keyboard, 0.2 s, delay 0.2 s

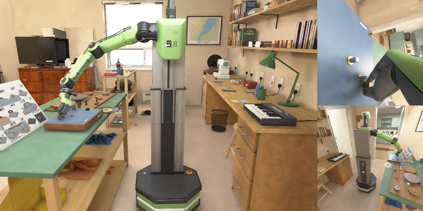R -573 409 1215, -44 81 -38, 68 2 -74, 3, tips 16 35 124, 15 62 127, 7 44 66, -10 40 58. Base. Camera 475, 0 27 96, 100 0 0

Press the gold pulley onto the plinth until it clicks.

> z9 thumb 0 -1 0 index -1 1 0 middle 0 -1 3 ring 0 0 4
